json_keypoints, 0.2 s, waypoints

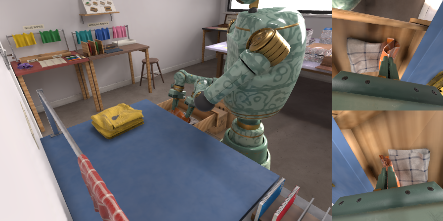R 431 -159 737, 22 28 -93, -71 -61 -35, 4. L 343 -67 736, 38 12 -92, 70 61 37, 2. Base. Camera 356 978 1376, 10 -86 -50, -100 -9 -4
{"right": {"points": [404.8, -193.4, 848.8, 439.4, -152.0, 740.9, 422.1, -167.0, 732.4]}, "left": {"points": [296.7, -81.2, 845.9, 350.4, -60.0, 740.1, 335.0, -73.3, 731.9]}, "base": [0.0, 0.0, 0.000]}

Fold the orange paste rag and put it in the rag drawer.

{"right": {"points": [386.7, -212.0, 827.9, 412.7, -178.7, 714.8, 393.5, -195.4, 708.5]}, "left": {"points": [279.4, -98.1, 825.5, 322.4, -87.9, 713.5, 307.7, -100.5, 708.5]}, "base": [-0.1, -0.1, -0.001]}
